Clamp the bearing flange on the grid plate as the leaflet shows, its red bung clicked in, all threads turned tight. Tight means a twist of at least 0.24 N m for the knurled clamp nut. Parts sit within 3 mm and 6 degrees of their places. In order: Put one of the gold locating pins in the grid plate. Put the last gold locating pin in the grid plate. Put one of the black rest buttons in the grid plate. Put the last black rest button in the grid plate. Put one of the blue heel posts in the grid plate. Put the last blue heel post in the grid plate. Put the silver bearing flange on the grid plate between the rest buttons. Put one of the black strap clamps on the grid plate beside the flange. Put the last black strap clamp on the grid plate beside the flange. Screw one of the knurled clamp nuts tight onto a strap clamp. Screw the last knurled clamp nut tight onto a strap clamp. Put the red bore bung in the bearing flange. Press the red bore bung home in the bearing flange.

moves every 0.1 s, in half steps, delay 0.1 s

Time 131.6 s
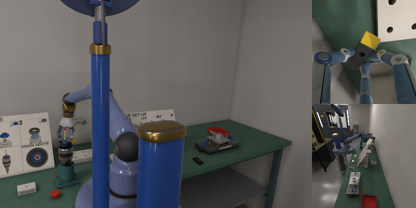C513 R379634570492600499468496405026t500472647i513512643m488511643e443551519

R552424504492584497500t500520492i499485496m497488499
R552422504492586497500
R552424504492586497500i500484497m496488499
R553422505492586497500
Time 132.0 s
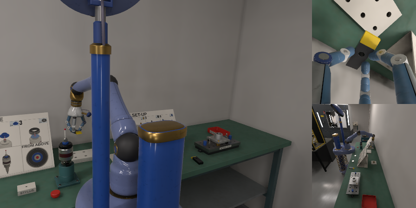C513 R390617571492600499417493445026t500471647i513511644m487511643e450539513

R553424505492584497500i500485496m495487498
R552424504492584497500
R552424504492586497500
R553424505492586497500
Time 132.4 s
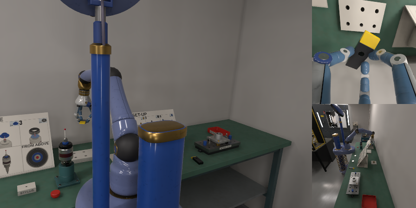C513 R402601572493600499401493508027t500471647i513511644m486511643e455531508

R552424507492584497500
R551424506492584497500
R550426503495584497500
R547432504495578497500
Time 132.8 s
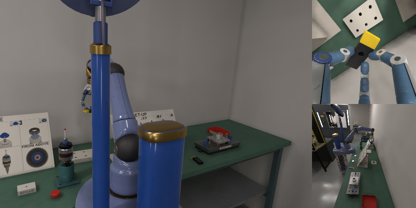C513 R413585574493600499426496567027t500471647i513511644m486510643e458526503

R536448504494558498500
R524464503497540498500t500522491m497488499
R513482501498520499500
hold
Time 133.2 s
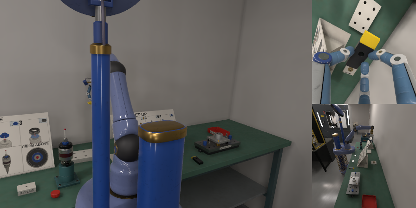C513 R419576574493600498452498588027t500471647i513511644m485511644e459525503

R500498500
hold
hold
B499498500
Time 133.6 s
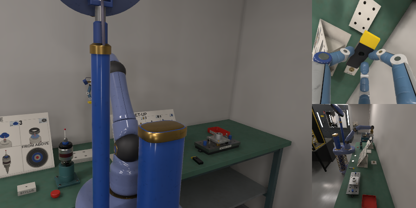C513 R419576574494600498452498588027t500471647i514511644m485511644e459525503

B498494500
B496489500
B494485500
B493480500
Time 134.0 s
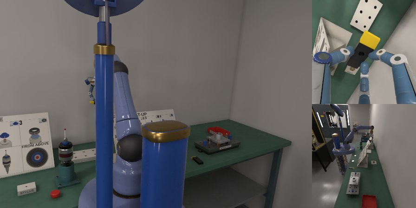C513 R424577575494600498452498588027t500471647i514511644m485510644e464525504

B492476500
B490472500
B488468500
B487465500
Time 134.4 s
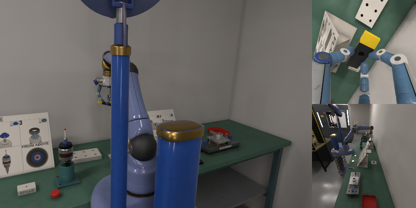C513 R436576578494600498452498588027t500471647i514511644m485510644e476525507

B486462500
B485460500
B484456500
B484454500
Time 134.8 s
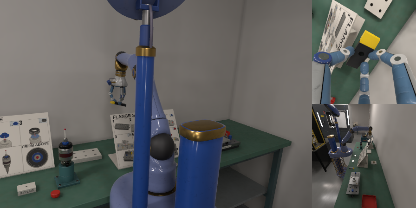C513 R455576583494600498452498588027t500471647i514511644m485510644e495525512

B483453500
B482452500
B482450500
B482450500
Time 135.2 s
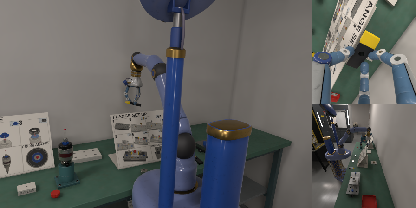C513 R477576588494600498452498588027t500471647i514511644m485510644e517525517

B482450500
B482450500
B482451500
Rt500522490i501486496m498488497 B483453499
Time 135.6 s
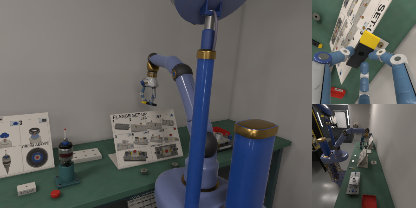C513 R500576594493600498452498588027t500471647i514511644m485510644e540525523

B483454500
B484456500
B485458500
B486461500
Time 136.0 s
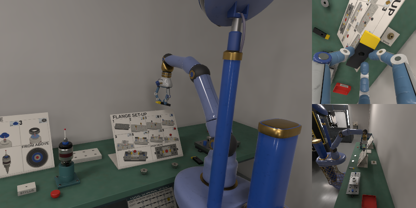C513 R520576599493600498452498588028t500471647i514511644m485511644e560525528

B487464500
B488468500
B489471500
B491475500
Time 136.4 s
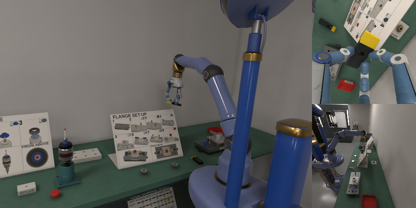C513 R535576602493600498452498588028t500471647i514511644m485511644e575525531

B493479500
B494484500
B496489500
B497493500
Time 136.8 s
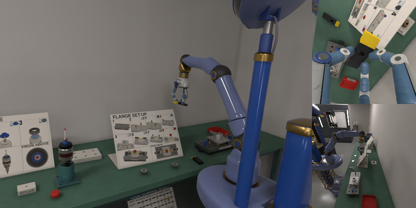C513 R543576604493600498452498588028t500471647i514511644m485511644e583525533

hold
hold
hold
hold
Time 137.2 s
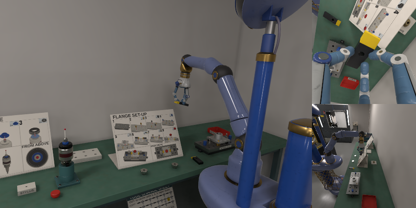C513 R543577604494600498452498588028t500471647i514511644m485511644e584525533

hold
hold
R512508500498518499500
R524520503498538499500
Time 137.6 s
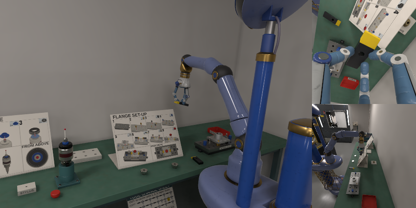C513 R544577604494600498457499590028t500471647i514511644m485511644e584525533

R537532505496560500500
R549542505494578498500
R555548506494586498500
R557550507495590497500
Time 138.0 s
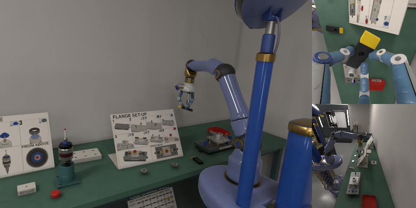C513 R554587606494600498510503599028t500471647i514511644m484511644e586523530

R557550507495592497500
R556550505494592498500
R558550506494592498500
R557550507495592497500
